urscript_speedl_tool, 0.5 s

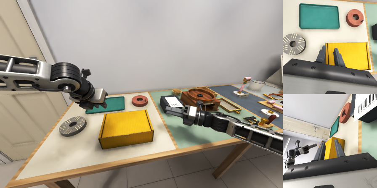R 141 318 380, -86 10 49, 33 86 40, 30. L -185 261 347, 5 84 54, 100 0 -8, 26. Base. Camera 430, 0 50 87, 100 0 0

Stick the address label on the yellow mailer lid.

speedl(in_tool([0.060, 0.094, -0.076, -0.19, 0.49, 0.77]), a=5) # right
rq_move(186) # right
speedl(in_tool([0.000, 0.000, 0.000, 0.00, 0.00, 0.00]), a=5) # left
rq_move(195) # left
set_base([0.000, 0.000, 0.000])
